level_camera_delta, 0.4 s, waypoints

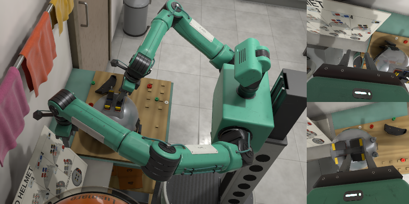R -41 1070 958, -36 93 4, 10 0 99, 45. L -215 1038 689, 0 100 0, 11 0 99, 45. Base. Camera 1350, 7 75 65, 100 -10 0

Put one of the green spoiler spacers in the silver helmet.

R529481531498500488492 L500500500 B500500500
